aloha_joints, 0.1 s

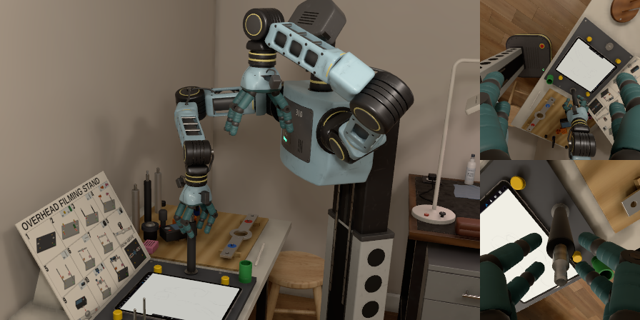R joints 86 25 -102 108 -99 78 64, 386 -33 158, 0 -1 -100, -93 -36 0, 37, tips 18 -26 131, 19 27 131, -19 26 131, -19 -26 131. L joints 153 61 -107 116 -45 111 59, 312 236 512, 0 0 -100, 100 0 0, 112, tips 19 66 131, 19 -66 131, -19 -66 131, -19 66 131. Torso joints 744. Base. Camera 753 1418 820, -31 -91 -29, -95 31 4
[2.667, 1.066, -1.872, 2.029, -0.794, 1.931, 1.030, 1.00, 0.019, 0.066, 0.131, 0.019, -0.066, 0.131, -0.019, -0.066, 0.131, -0.019, 0.066, 0.131, 1.497, 0.431, -1.786, 1.893, -1.721, 1.364, 1.123, 0.33, 0.018, -0.026, 0.131, 0.019, 0.027, 0.131, -0.019, 0.026, 0.131, -0.019, -0.026, 0.131, 0.744, 0.000, 0.000, 0.000]

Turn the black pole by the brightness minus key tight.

[2.666, 1.068, -1.874, 2.033, -0.796, 1.928, 1.031, 1.00, 0.019, 0.066, 0.131, 0.019, -0.066, 0.131, -0.019, -0.066, 0.131, -0.019, 0.066, 0.131, 1.526, 0.454, -1.822, 1.942, -1.716, 1.336, 0.551, 0.33, 0.018, -0.026, 0.131, 0.019, 0.026, 0.131, -0.019, 0.026, 0.131, -0.019, -0.025, 0.130, 0.745, 0.000, 0.000, 0.000]
